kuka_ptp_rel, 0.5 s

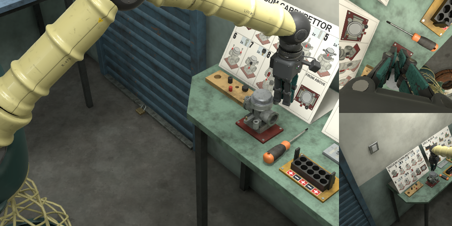R joints 132 2 -6 72 4 -60 55, 909 -299 137, 0 1 -100, -89 -46 0, 8. Torso joints 511. Camera 176 -1190 1051, 29 70 -65, 90 -42 -5

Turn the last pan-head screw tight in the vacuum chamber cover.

PTP_REL {A1 -0.60, A2 4.37, A3 7.35, A4 -1.84, A5 -9.39, A6 -1.04, A7 -27.66}
GRIP(22.9)
